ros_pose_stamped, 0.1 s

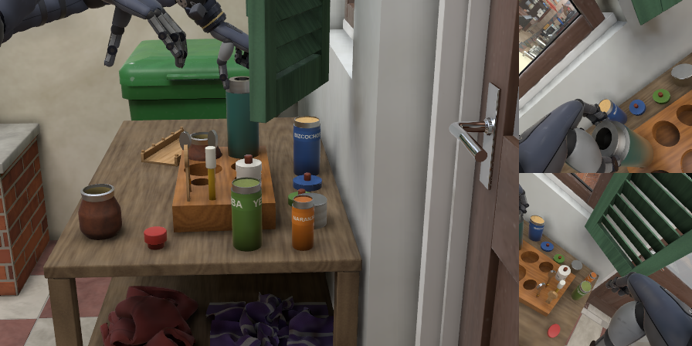R 495 -119 1082, 0 0 -100, 100 0 0, 96, tips 15 -12 123, 21 106 124, 4 106 125, -13 107 122, -28 104 102. L 655 243 952, -1 1 -100, -100 0 1, 48, tips 15 -15 124, 24 -78 125, 6 -78 125, -10 -43 56, -22 -42 50. Base. Camera 660 -1322 1321, 2 94 -35, 100 -3 -1
right_pose: {position: {x: 0.4953, y: -0.1189, z: 1.0818}, orientation: {x: -0.707, y: -0.707, z: 0.000, w: 0.001}}
right_gripper: {position: 0.0960}
right_thumb: {thumb_x: 0.0149, thumb_y: -0.0121, thumb_z: 0.1230}
right_index: {index_x: 0.0211, index_y: 0.1057, index_z: 0.1242}
right_middle: {middle_x: 0.0040, middle_y: 0.1063, middle_z: 0.1253}
right_ring: {ring_x: -0.0125, ring_y: 0.1067, ring_z: 0.1216}
right_little: {little_x: -0.0281, little_y: 0.1044, little_z: 0.1022}
left_pose: {position: {x: 0.6548, y: 0.2433, z: 0.9520}, orientation: {x: 0.706, y: -0.708, z: -0.005, w: 0.000}}
left_gripper: {position: 0.0475}
left_thumb: {thumb_x: 0.0151, thumb_y: -0.0154, thumb_z: 0.1243}
left_index: {index_x: 0.0238, index_y: -0.0778, index_z: 0.1251}
left_middle: {middle_x: 0.0061, middle_y: -0.0781, middle_z: 0.1252}
left_ring: {ring_x: -0.0098, ring_y: -0.0431, ring_z: 0.0556}
left_little: {little_x: -0.0220, little_y: -0.0418, little_z: 0.0504}
base: {forward: 0.0000, left: 0.0000, turn_left: 0.000}

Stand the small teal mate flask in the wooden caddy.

right_pose: {position: {x: 0.4947, y: -0.1192, z: 1.0820}, orientation: {x: -0.707, y: -0.707, z: 0.000, w: 0.000}}
right_thumb: {thumb_x: 0.0149, thumb_y: -0.0120, thumb_z: 0.1231}
left_pose: {position: {x: 0.6551, y: 0.2425, z: 0.9478}, orientation: {x: 0.706, y: -0.708, z: -0.009, w: -0.002}}
left_gripper: {position: 0.0326}
left_thumb: {thumb_x: 0.0171, thumb_y: -0.0470, thumb_z: 0.1160}
left_index: {index_x: 0.0227, index_y: -0.0624, index_z: 0.1223}
left_middle: {middle_x: 0.0057, middle_y: -0.0604, middle_z: 0.1202}
left_ring: {ring_x: -0.0099, ring_y: -0.0433, ring_z: 0.0553}
left_little: {little_x: -0.0217, little_y: -0.0418, little_z: 0.0504}
base: {forward: 0.0001, left: 0.0000, turn_left: 0.000}
